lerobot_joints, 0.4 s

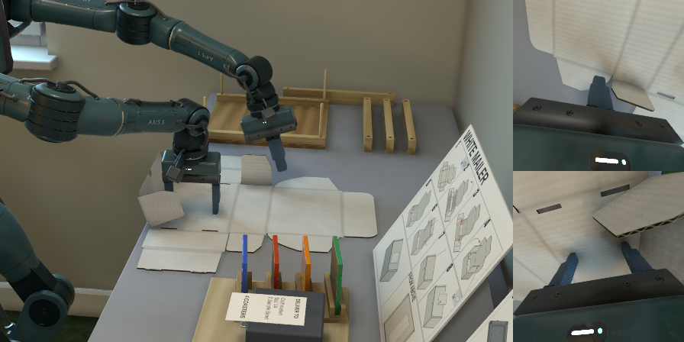R joints 78 14 -99 68 90 -66 -39, 524 -19 816, -1 19 -98, -100 -4 0, 80. L joints 82 8 -103 34 -88 58 -62, 690 131 855, 31 -7 -95, -95 -3 -31, 0. Torso joints 393. Base. Camera 801 -1561 1575, -9 91 -40, 99 11 2
{"right_j1.pos": 77.6, "right_j2.pos": 14.0, "right_j3.pos": -98.6, "right_j4.pos": 67.8, "right_j5.pos": 90.1, "right_j6.pos": -66.3, "right_j7.pos": -38.7, "right_grip.pos": 73, "left_j1.pos": 82.1, "left_j2.pos": 8.0, "left_j3.pos": -102.7, "left_j4.pos": 33.6, "left_j5.pos": -87.7, "left_j6.pos": 58.1, "left_j7.pos": -61.6, "left_grip.pos": 0, "t1.pos": 392.7, "forward.pos": 0.0, "left.pos": 0.0, "turn_left.pos": 0.0}

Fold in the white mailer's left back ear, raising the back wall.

{"right_j1.pos": 76.2, "right_j2.pos": 13.4, "right_j3.pos": -99.1, "right_j4.pos": 66.4, "right_j5.pos": 89.5, "right_j6.pos": -64.7, "right_j7.pos": -39.4, "right_grip.pos": 72, "left_j1.pos": 81.8, "left_j2.pos": 9.1, "left_j3.pos": -102.8, "left_j4.pos": 35.4, "left_j5.pos": -87.3, "left_j6.pos": 59.1, "left_j7.pos": -61.6, "left_grip.pos": 0, "t1.pos": 391.7, "forward.pos": -0.2, "left.pos": -0.1, "turn_left.pos": 0.0}
